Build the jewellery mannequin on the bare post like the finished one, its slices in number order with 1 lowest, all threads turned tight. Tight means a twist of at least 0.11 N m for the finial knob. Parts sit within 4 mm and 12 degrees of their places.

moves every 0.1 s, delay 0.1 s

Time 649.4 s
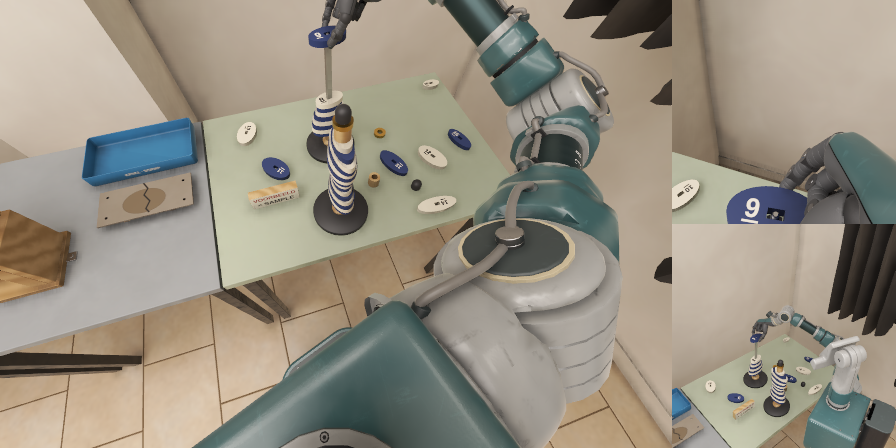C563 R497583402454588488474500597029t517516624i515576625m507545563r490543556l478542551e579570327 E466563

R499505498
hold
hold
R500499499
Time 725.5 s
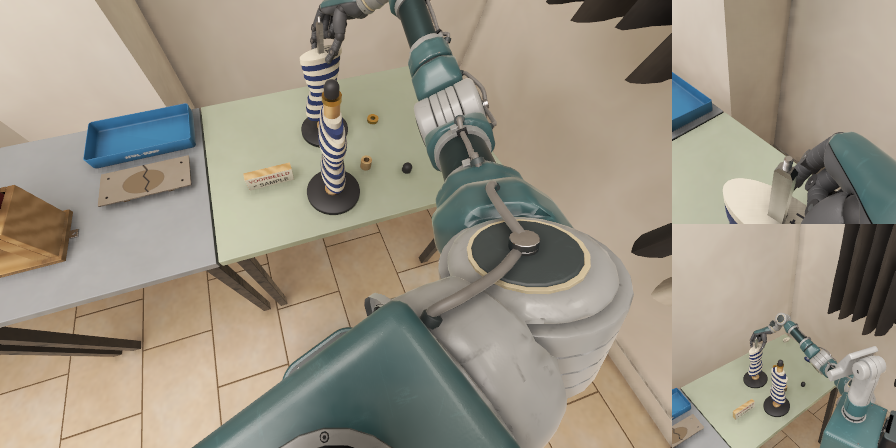C563 R492601417463588470437500578027t515518624i515575625m507545563r490543556l478541551e547580337 E466563

Rt500498500i500502500
Rt500497500i500503500
Rm500499504r500500503l500500502
Rm500499506r500499504l500499503
R499499497r500498507l501498506
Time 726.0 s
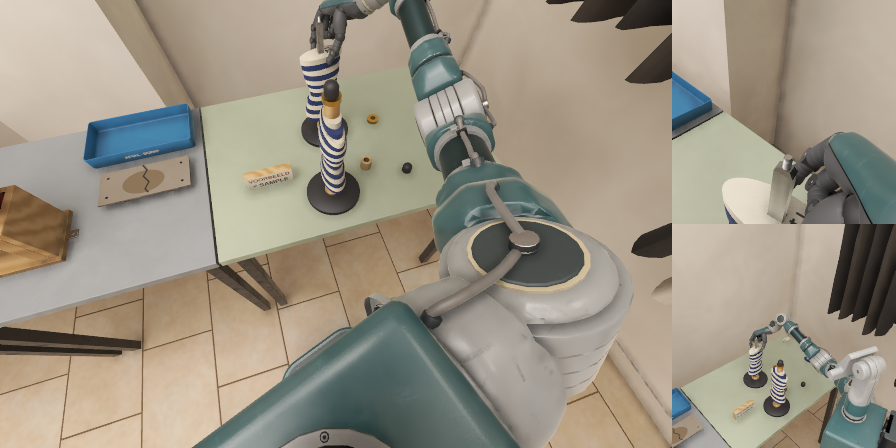C563 R492601417463588470437500578031t515515624i515578625m507545563r490543556l478541551e547580337 E466563

Rm500500506
R499499498m500500506r500500504l500500503
Rr500500502l500500502
Rr500500502l500500502
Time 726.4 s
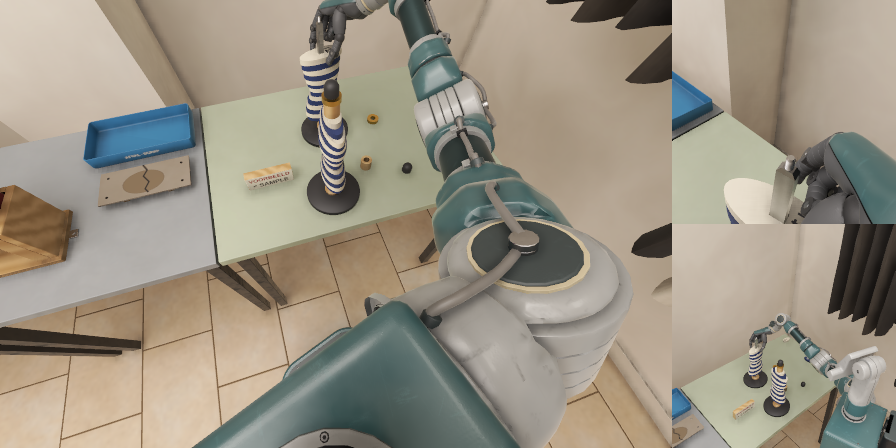C563 R491601417463588470437500578031t515515624i515578625m507544571r490541563l479540557e547580337 E466563

R501498499t500499500i500502500
R510492502500502500500r500500502
R522486506500505500500i500501500
R538485508501512500500
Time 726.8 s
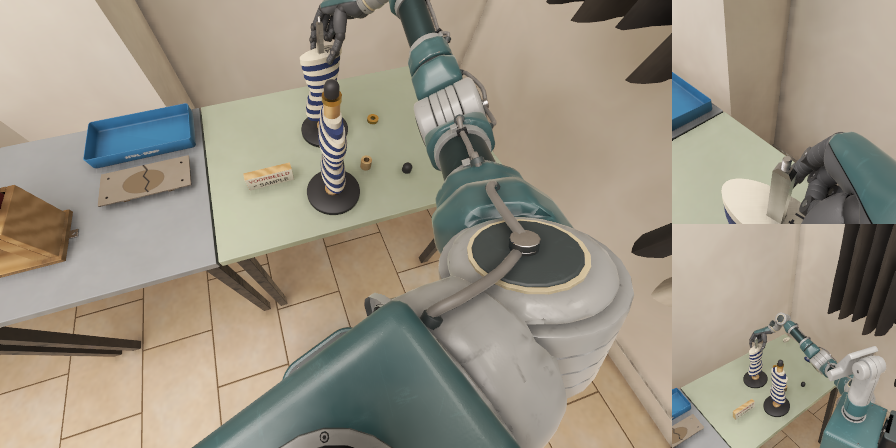C563 R493601417462588470438501578033t515514624i515580625m507544574r490541565l478540559e547580337 E466563

R549491507500519500500
R555501503500523500500
R554509500500525500500
R552517498500525500500
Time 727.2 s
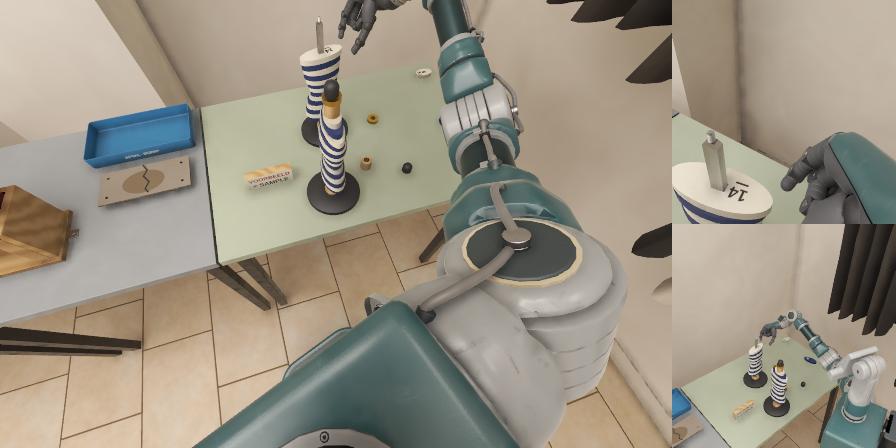C563 R510597421457588479458500591033t515514624i515580625m507544574r490541566l478540559e559581333 E466563

R550522496500525500500e541512472
R548527495500524500500
R547528495500524500500
R546530495500523500500
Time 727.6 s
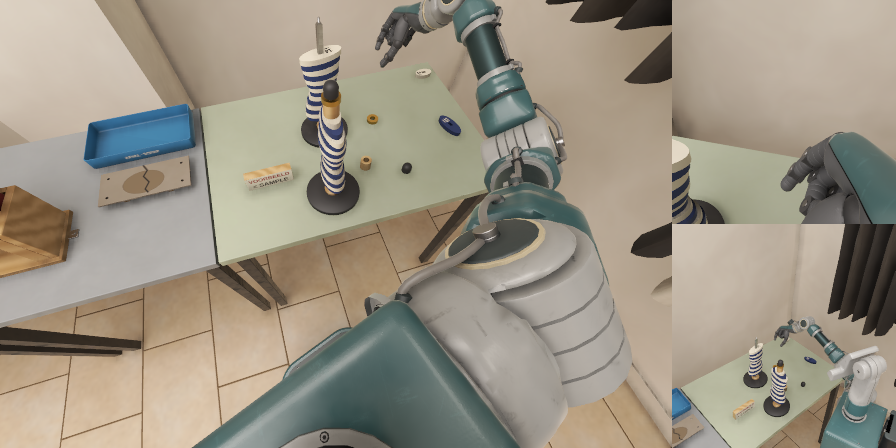C563 R533608421452588498496500600033t515514624i515580625m507544574r490541566l478540559e579588319 E466563

R545531494500523500500
R545532494500523500500
R545531494500524500500
R545531494500524499500
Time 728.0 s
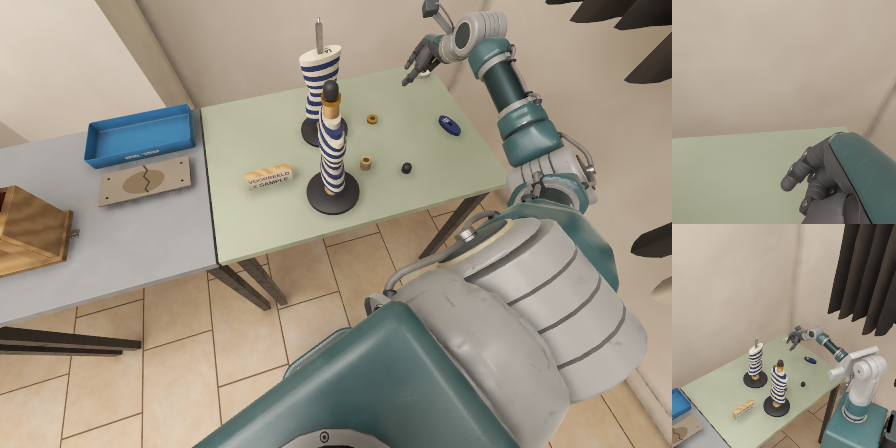C563 R549619421453588512524500597033t515514624i515580625m507544574r490541566l478540559e586591311 E466563

R544531494500524499500
R544530495500524500500
R544530495499525500500
R544530495499525500500
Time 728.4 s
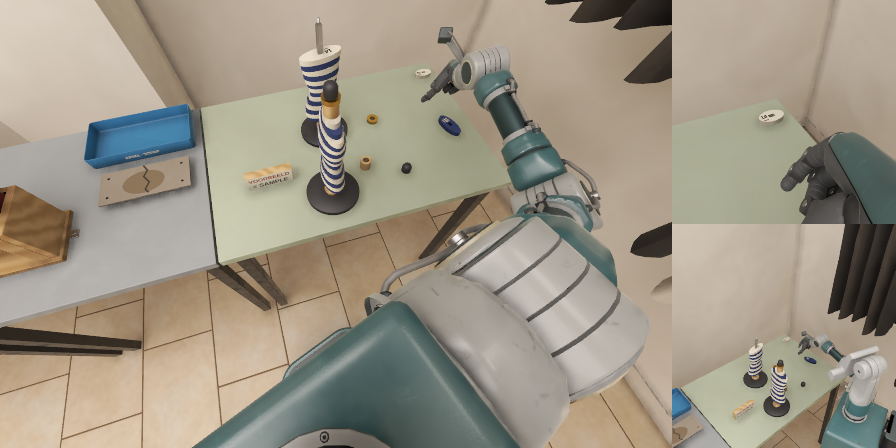C563 R568631420460588527555500584033t515514624i515580625m507544574r490541566l478540559e588597304 E466563

R542530495500523499500
R535531496500520499500
R527530496500515499500
R516526497500510500500
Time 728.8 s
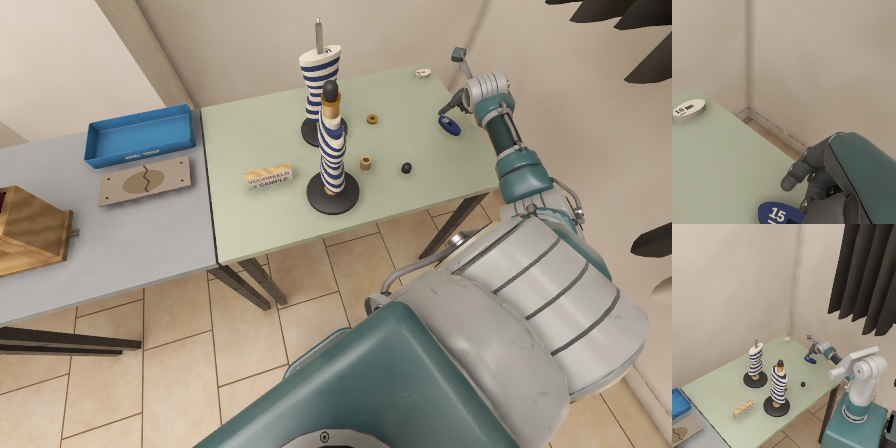C563 R586644419470588538579500562033t515514624i515580625m507544574r490541566l478540559e584603301 E466563

R507520498500505500500
R501510499
hold
hold
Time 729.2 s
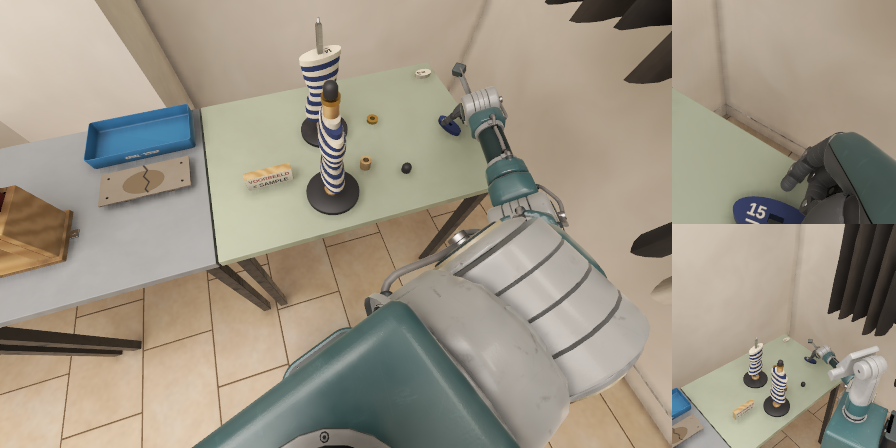C563 R591652419474588540584500554033t515514624i515580625m507544574r490541566l478540559e581606302 E466563

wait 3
R500499499
hold
R500498499
hold
hold
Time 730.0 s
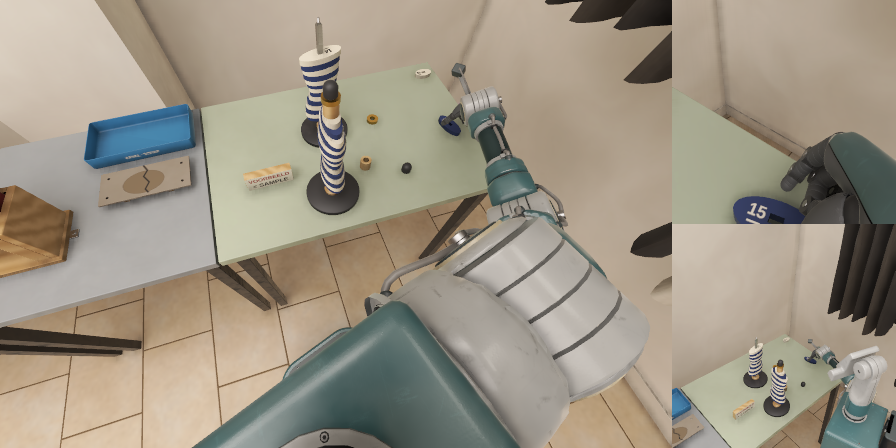C563 R591652419474588540584500554033t515514624i515580625m507544574r490541566l478540559e581606302 E466563

R502507500
R504515502t500503500i500497500
R504519501t500505500i500495500
R501514500t500505500i500495500
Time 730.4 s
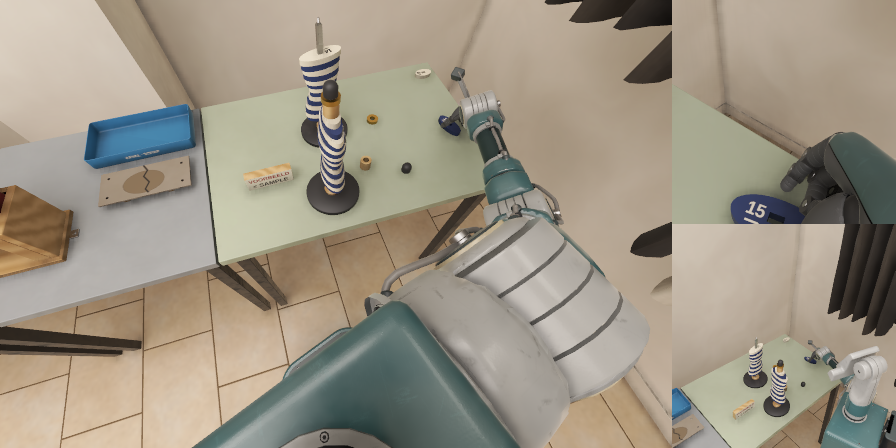C563 R592656420474588540584500554031t515515624i515578625m507544574r490541566l478540559e580606303 E466563

R500508498t500505500i500495500
Rt500504500i500495500
R500499498t500504500i500495500
Rt500504500i500495500
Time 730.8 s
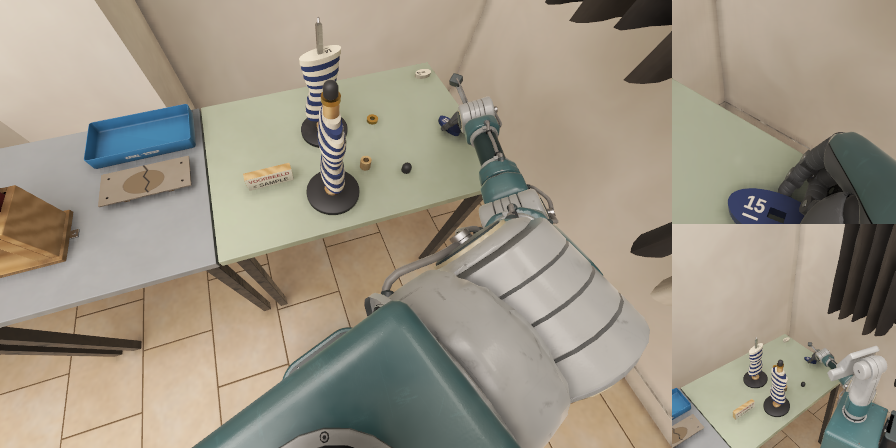C563 R592660420474588540584500554023t515520624i515572626m507544574r490541566l478540559e578606304 E466563

Ri501495499
R499500499t501512497i502488497m500500498r500500497l501500498
Rt502519495i503481495m500500497
Rt502520495i502481495m500500497l501500497
R499497498t502520495i502480494m500500497r500500497
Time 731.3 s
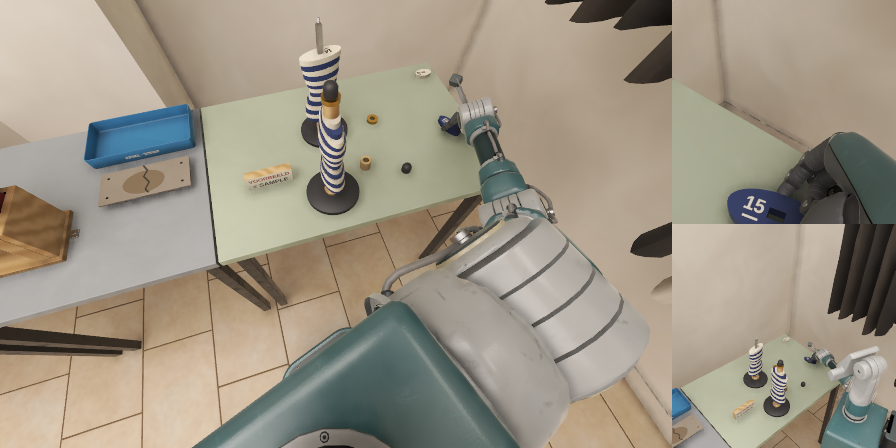C563 R592660420474588540584500554020t515522624i516570625m507544572r490541564l479540558e578607304 E466563

R498486498500499500500m500500497l500500498
R494472498500497500500m500500497r500500497l500500498
R485459498500494500500m500500497r500500497l500500498e516489497
R475453498500490500500e518486497
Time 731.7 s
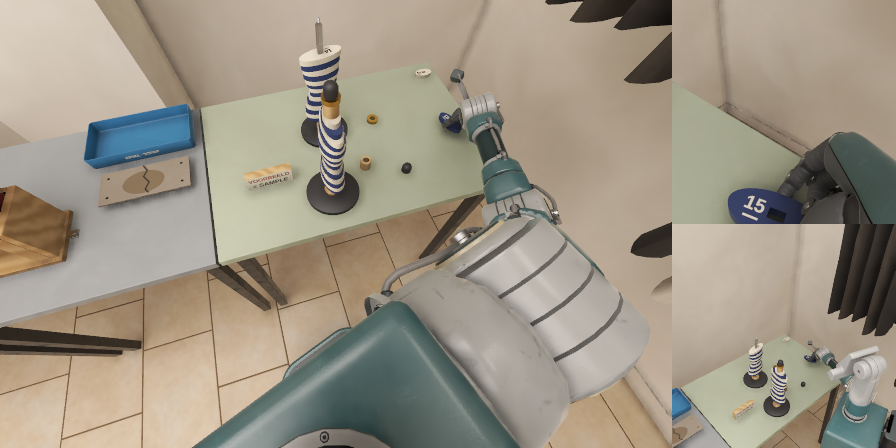C563 R591655420473588540583500556020t515522624i515570625m507544568r490541561l479540555e580606303 E466563

R466453498500486500500t501520495m500500497r499501497l500501498
R461455498500483500500
R458458498500481500500m500500497r500501498l500501498
R457460497500480500500
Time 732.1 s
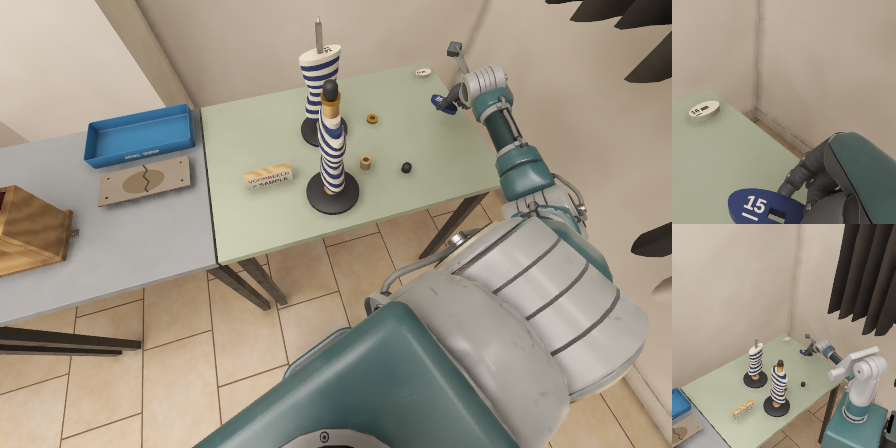C563 R578637419467588534572500569020t515522624i515570625m507544565r490541558l479541553e586600302 E466563

R456461497500480501500m500501498r500501498l500501499
R455460497501480501500
R455460498501479501500
R456460498500479500500
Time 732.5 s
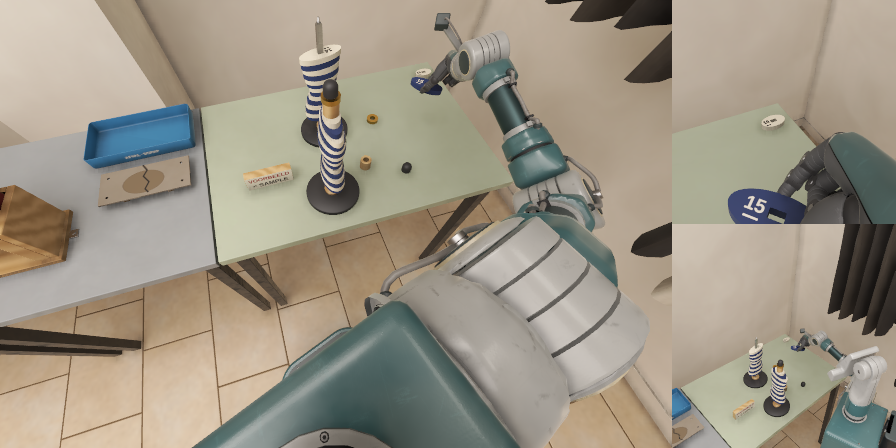C563 R560621418459588524550500586021t515522624i515570625m507545563r490542556l478542551e588595305 E466563

R457459498500479500500
R456459497500479500500
R456459497500478501500
R456459497500478501500
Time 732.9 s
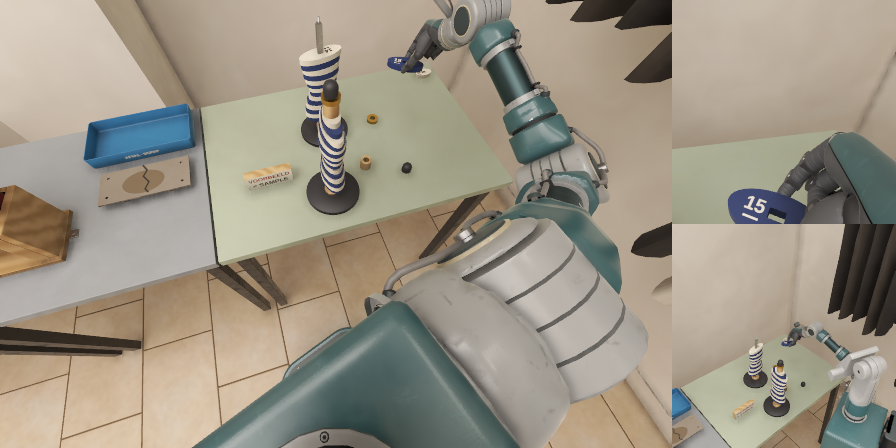C563 R542605417454588511523500597021t515522624i515570625m507545562r490542556l478542551e587588313 E466563

R456459498501479500500
R455460498501480500500
R453462498500480500500
R452464498500480501500
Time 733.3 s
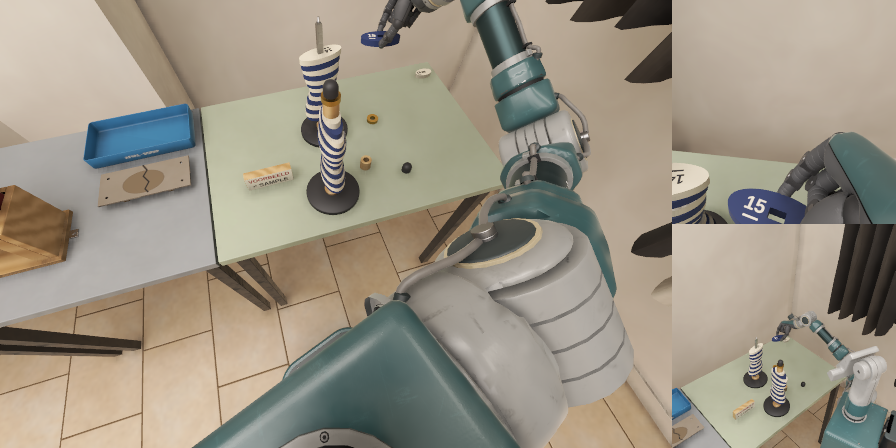C563 R524589416453588497493500600021t515522624i515570625m507545562r490542556l478542551e578582323 E466563

R450466500500481501500
R449471501501483501500
R451480502501485500500
R458490502501488500500
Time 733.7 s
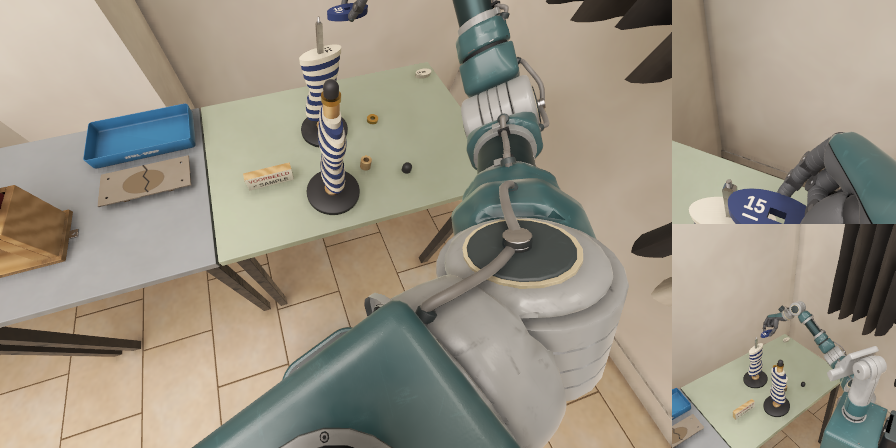C563 R504576416455588484467500594021t515522624i515570625m507545562r490542556l478542551e561576335 E466563

R472501501500492500500
R485509499
R495508499500499500500
R498503498
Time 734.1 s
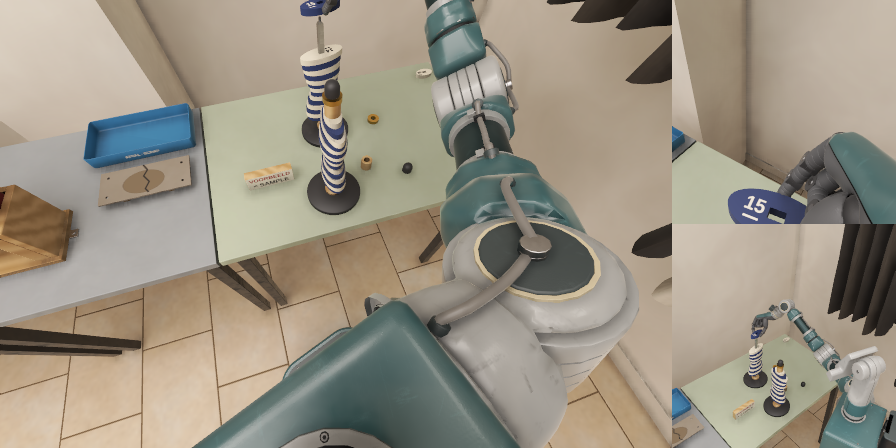C563 R492576417458588478455500589021t515522624i515570625m507545562r490542556l478542551e552573338 E466563

hold
hold
hold
hold
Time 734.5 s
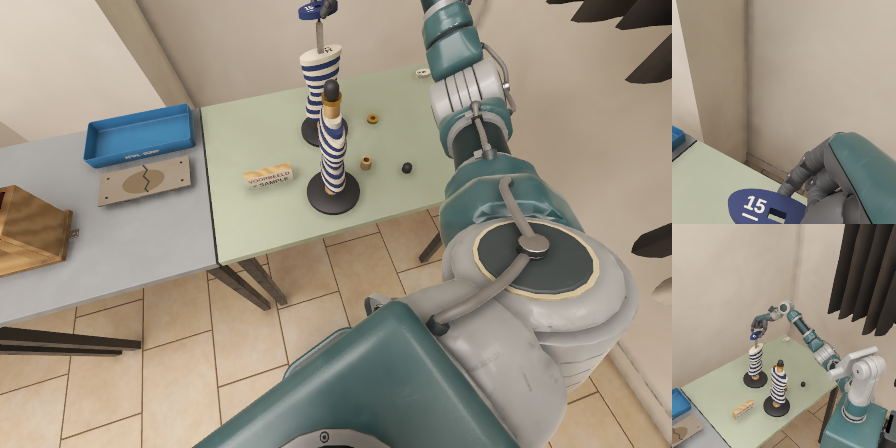C563 R492577417458588478455500589021t515522624i515570625m507545562r490542556l478542551e551573338 E466563

hold
R501500498
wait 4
R500501498500499500500
R500503498
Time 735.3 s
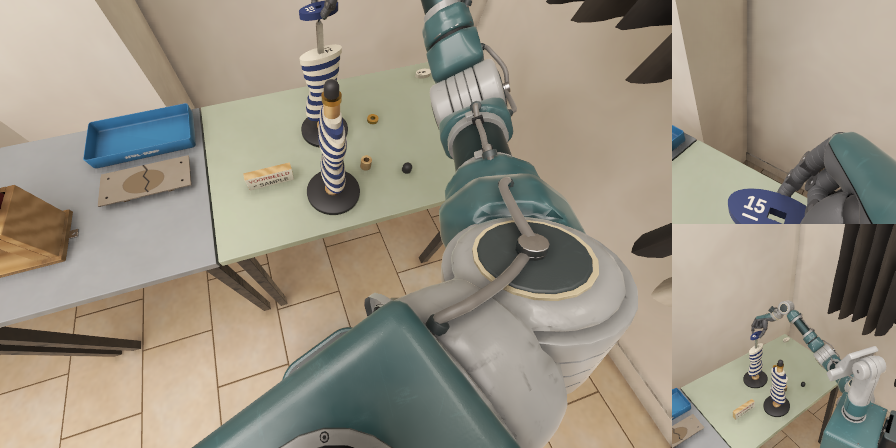C563 R492577417458588478454500589021t515522624i515570625m507545562r490542556l478542551e551574338 E466563

R500505498
R500505498
R500504498
R500504498
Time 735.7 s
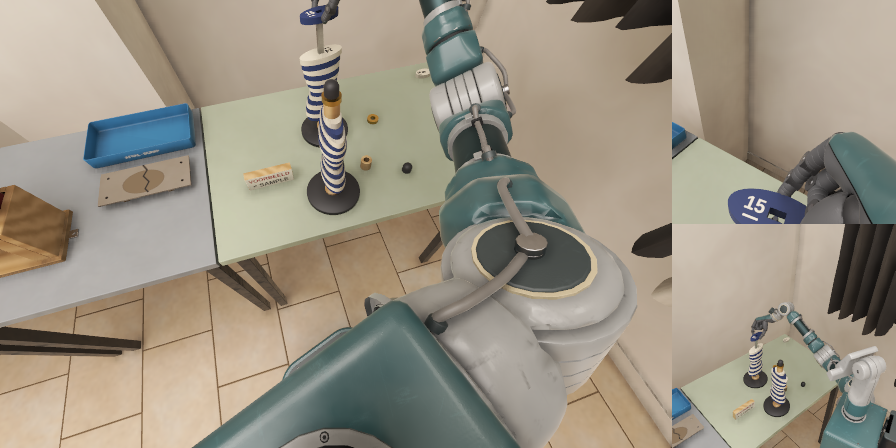C563 R492579417458588478454500589021t515522624i515570625m507545562r490542556l478542551e551575338 E466563

R500504498
R500505499
R500504499
R499504498
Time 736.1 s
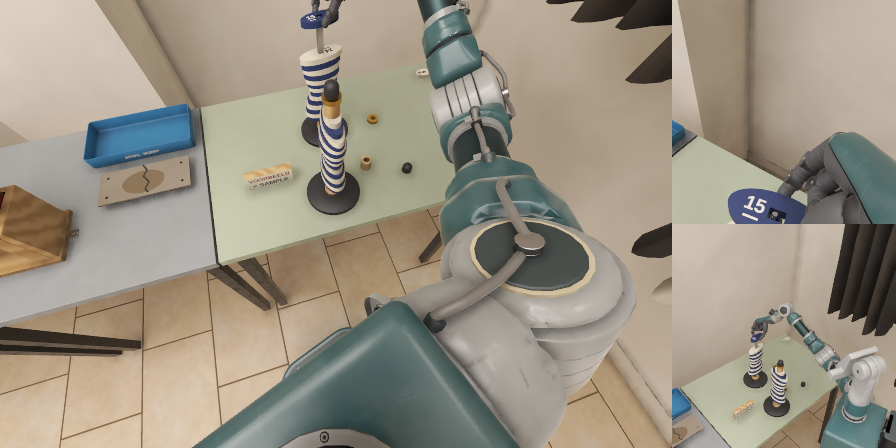C563 R492582417458588478454500589021t515522624i515570625m507545562r490542556l478542551e552576338 E466563

R499504498
R500505498
hold
hold
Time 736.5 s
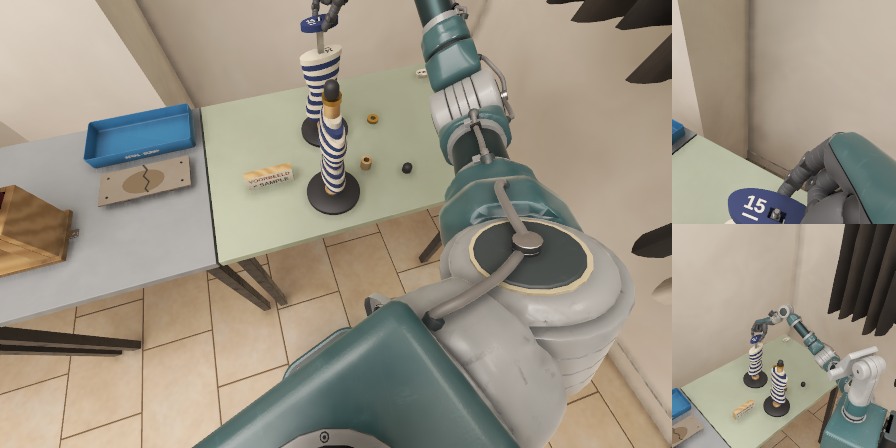C563 R492584417458588478454500589021t515522624i515570625m507545562r490542556l478542551e552577337 E466563

hold
R500509498
R499519498
R499528498
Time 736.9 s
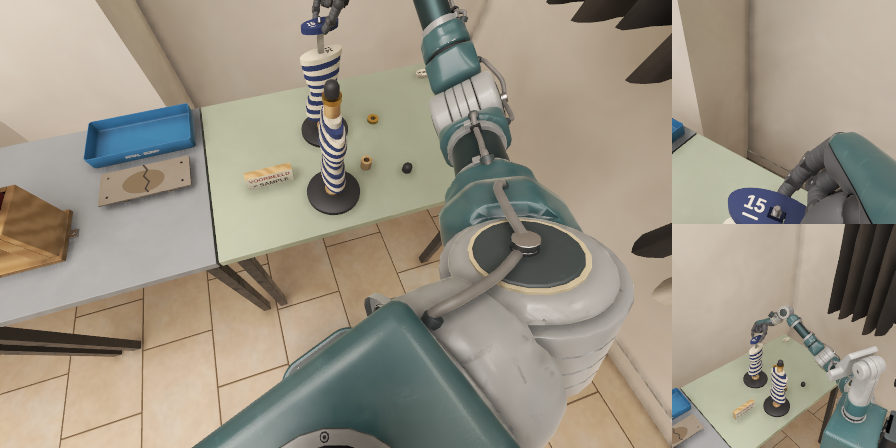C563 R492586417458588478454500589020t515522624i515570625m507545562r490542556l478542551e552577337 E466563

R500528498
R500522498
R500515498t502515497i502485497r500501500
R500508498t500505499i500495499r500501500
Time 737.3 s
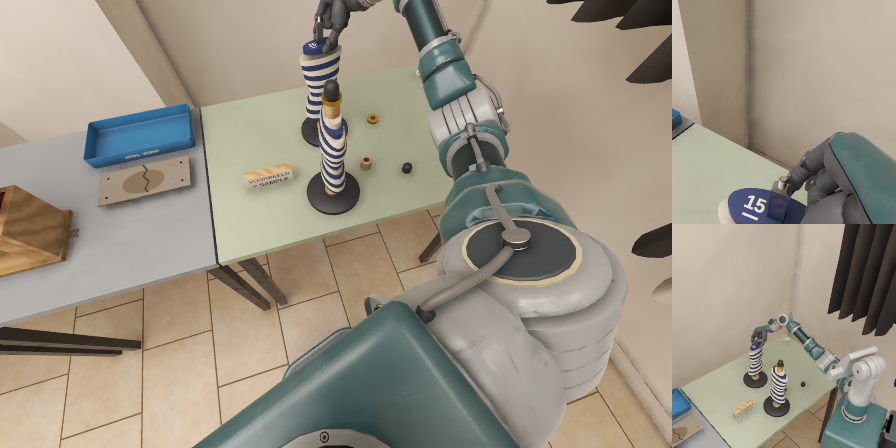C563 R492596417458588478454500589021t515522624i515570625m507545562r490542556l478542551e553582335 E466563

Rt500499500i500501500r500499500
Ri500501500r500499500
Rt500498500i500501500
Rt500498500i500502500
Rt500497500i500503500
hold
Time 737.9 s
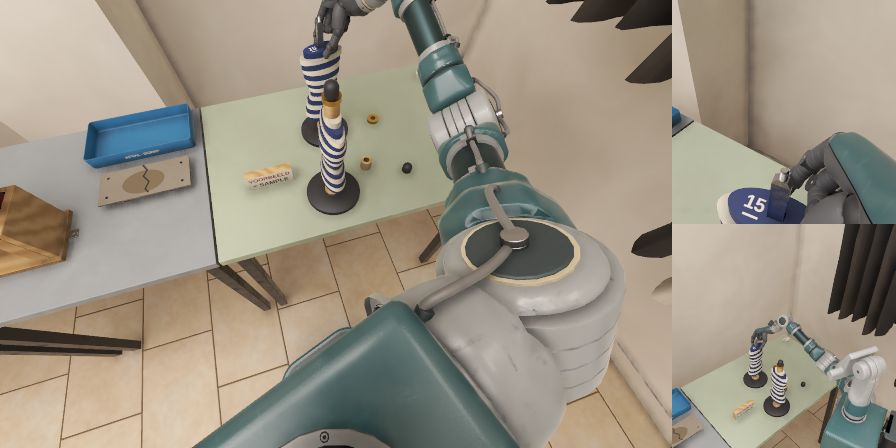C563 R492598417458588478454500589025t515519624i515573625m507545562r490542556l478542551e553583334 E466563

R501498499i500502500m500499505r500498502l500500502
R508493502t500498500i500503500m500499506r500499506l500499503
R516488506t500498500m500500506r500500505
R522486509500502500500m500500506r500500504l501498505
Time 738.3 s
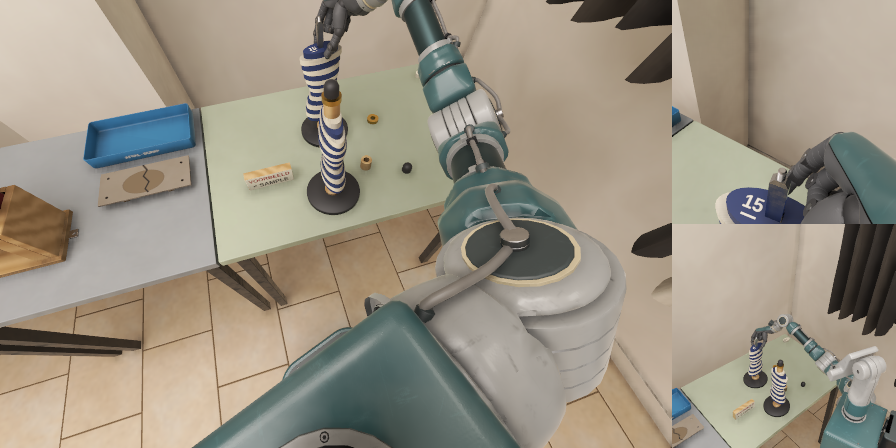C563 R493597417458588478454500589028t515517624i515576625m507544566r490540558l478541553e553583335 E466563

R523489510500504500500m500500505l500499503
R523492510500507500500m499499504r500500502l500500503
R523494510501509500500r500500502l500500502
R520496508501508500500m500500501r500500502
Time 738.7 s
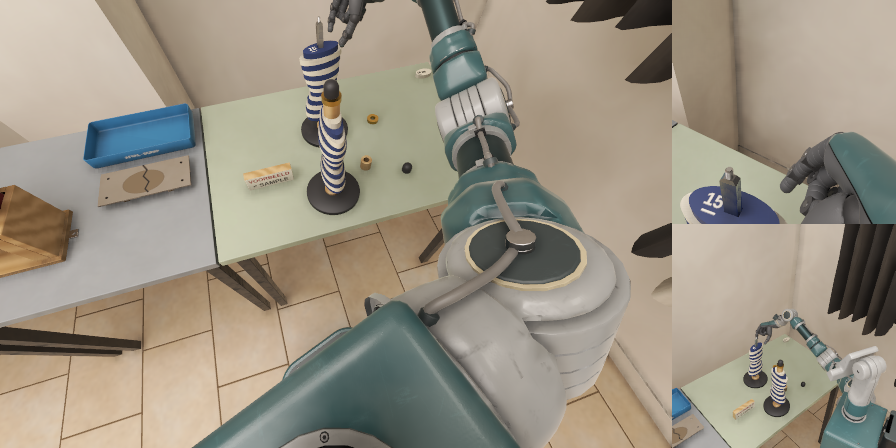C563 R503593423456588480460500592030t515516624i515578625m506544573r490541563l478540557e556578335 E466563

R515498505500506500500m500500501r500500502
R507499502500504500500r500500502l501500501
hold
hold
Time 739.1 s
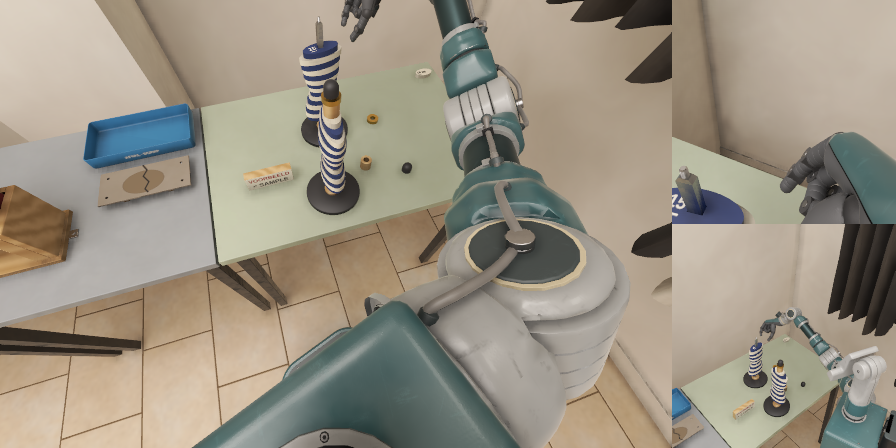C563 R508592426455588484467500595030t515516624i515578625m506543574r490540565l479540559e558578335 E466563

Rl500499501
hold
R500501499501499499500
R500507500503498496500
R500516501506497492500e489511499
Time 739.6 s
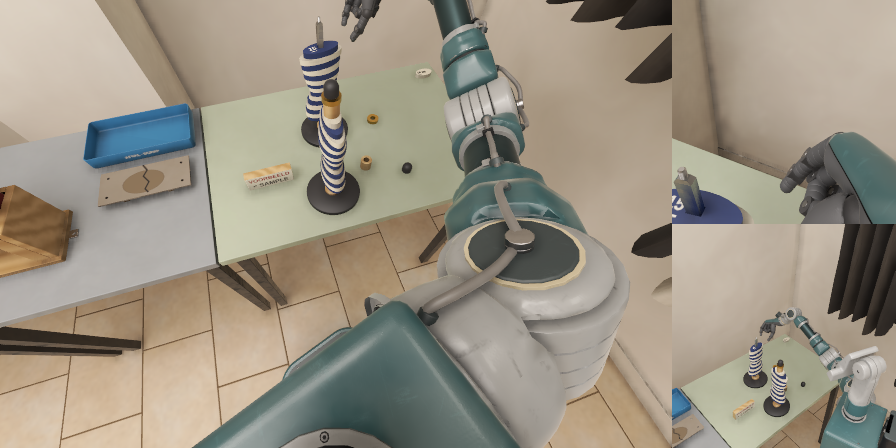C563 R508593426456588485467499594030t515516624i515578625m506543574r490540566l479539560e557578335 E466563

R502527501509496489500e482523496
R506536501510495486500e478529494
R513543500509495483500e478530491
R519547498508496482500e478530489
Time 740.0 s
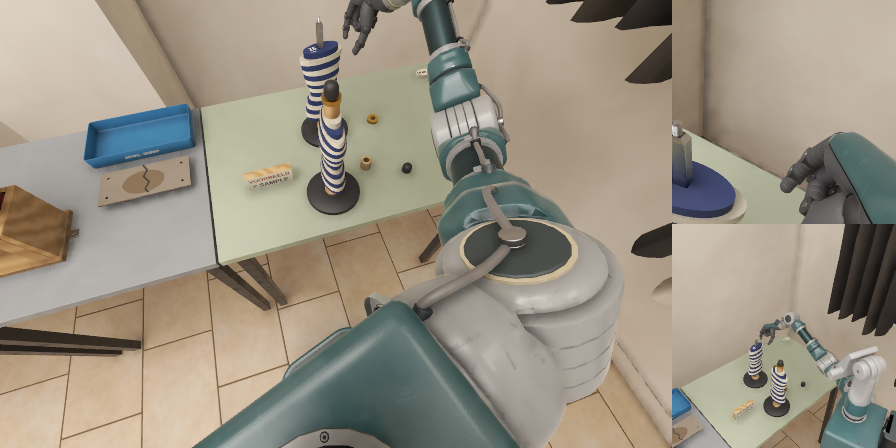C563 R510603427469595492462495592030t515516624i515578625m506543574r490540566l479539560e552586333 E466563

R523549494505497482500e480529487
R524545491503498484500e483526487
R522536491501499487500e487519489
R515523493501499491500e491511493
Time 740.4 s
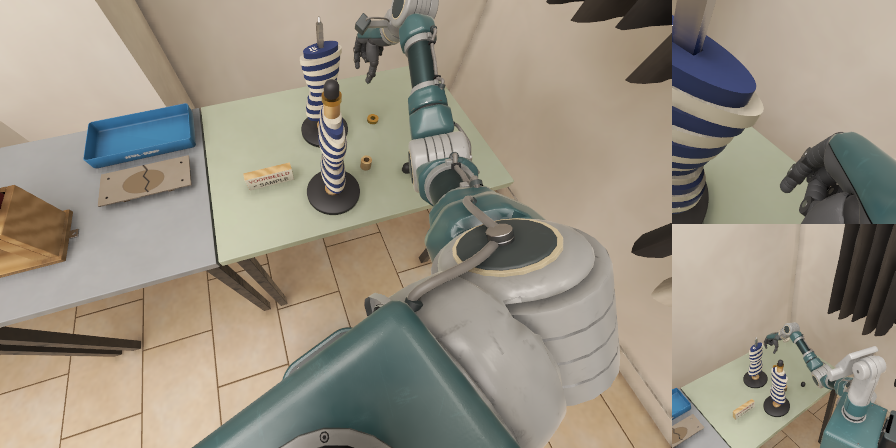C563 R520622426492600499456497590030t515516624i515578625m506543574r490540566l479539560e545598328 E466563

R507510495
hold
hold
hold
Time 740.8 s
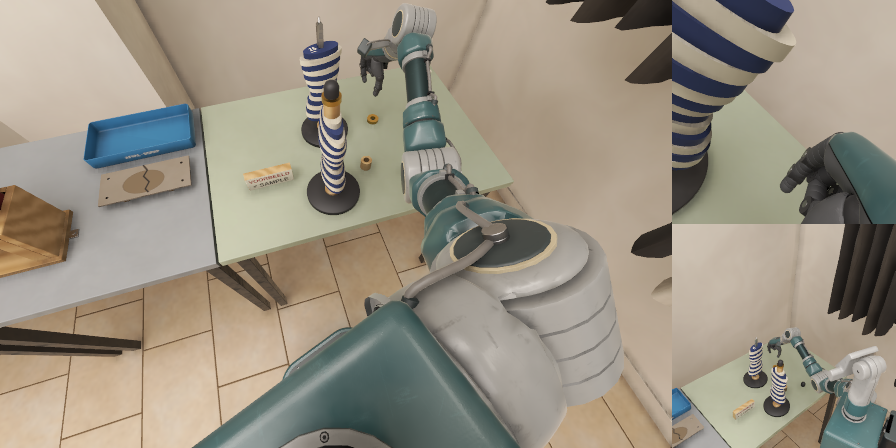C563 R525629425500600500455500589030t515516624i515578625m506543574r490540566l479539560e543602326 E466563

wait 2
B501497500
B504491500
B508483500
B511475500
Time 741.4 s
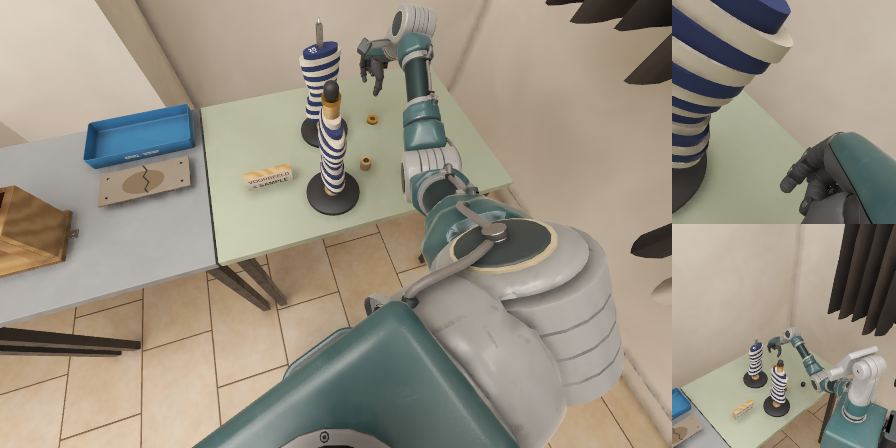C563 R525628425500600500455500589030t515516624i515578625m506543574r490540566l479539560e543602326 E466563

B514467500
B516461500
B519456499
B520453499
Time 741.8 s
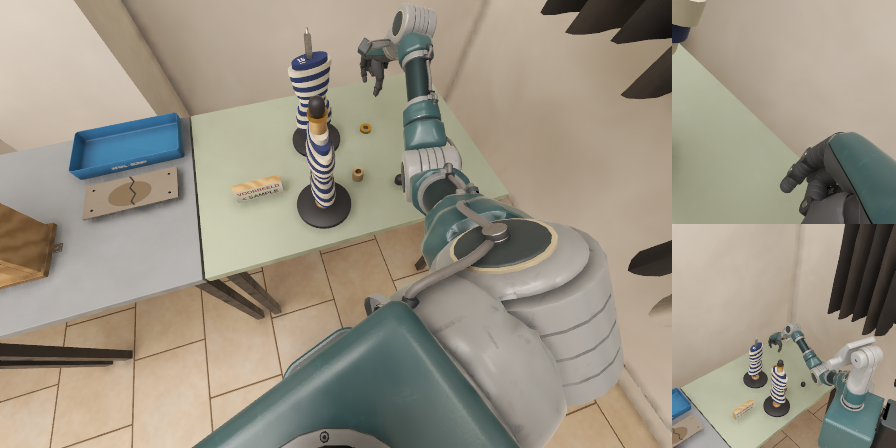C563 R525629425500600500455500590030t515516624i515578625m506543574r490540566l479539560e543602326 E466563

B522450500
B522449500
B522449500
B521451499
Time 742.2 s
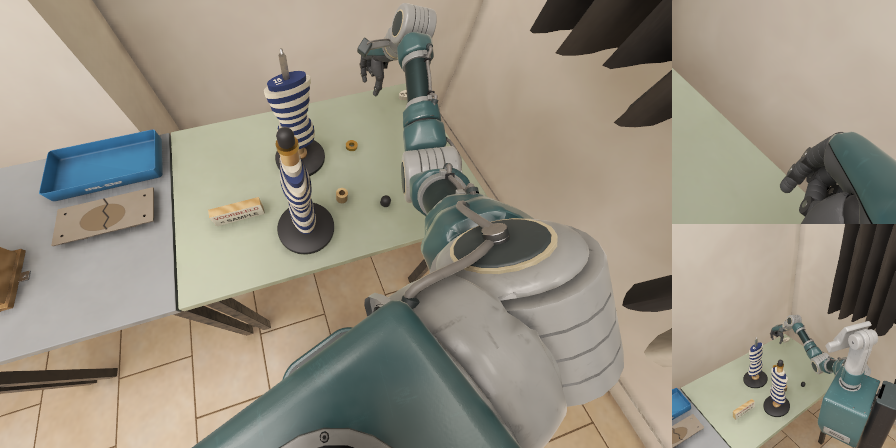C563 R525629425500600500455500590030t515516624i515578625m506543574r490540566l479539560e543602326 E466563

B520454500
B519457500
B517462500
B514468500
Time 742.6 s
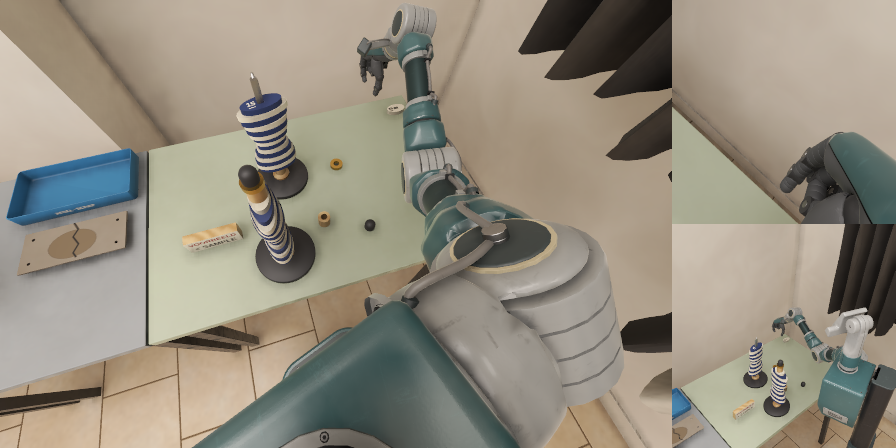C563 R524629425500600500455500589030t515516624i515578625m506543574r490540566l479539560e542602325 E466563

B510475500
B507483500
B504491500
hold
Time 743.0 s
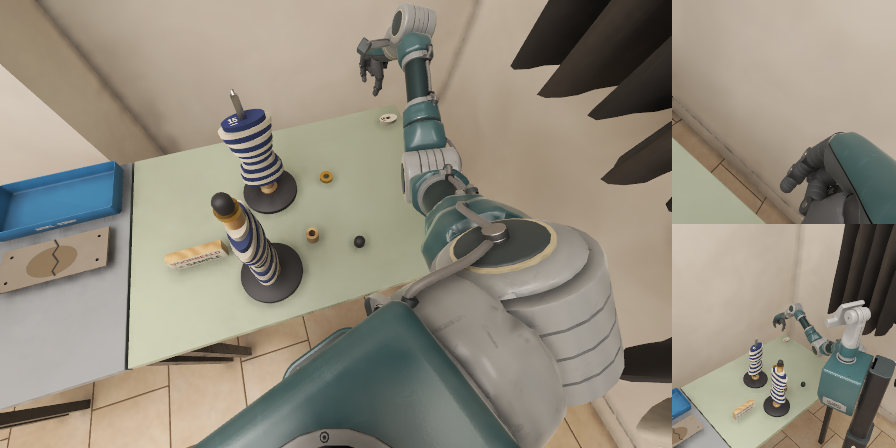C563 R524629424500600500455500589030t515516624i515578625m506543574r490540566l479539560e542602325 E466563

hold
hold
hold
hold
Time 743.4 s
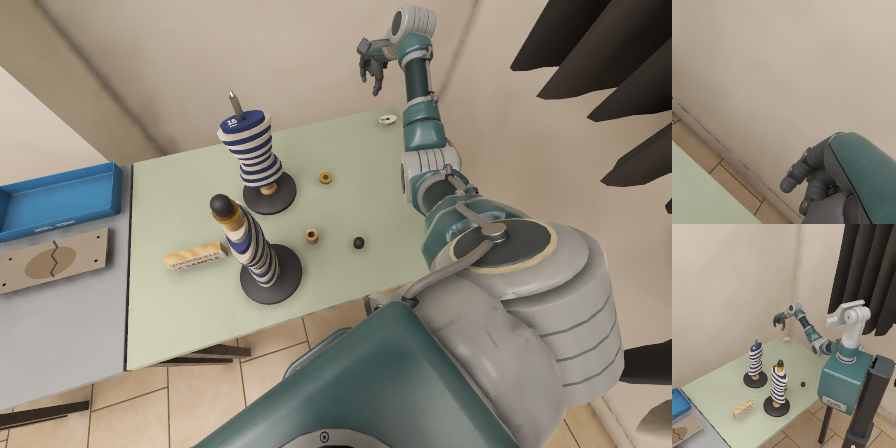C563 R524628425500600500455500589030t515516624i515578625m506543574r490540566l479539560e543602326 E466563

R507506498500505500500
R513513497500510500500
R522524497500515500500
R526529498500518500500
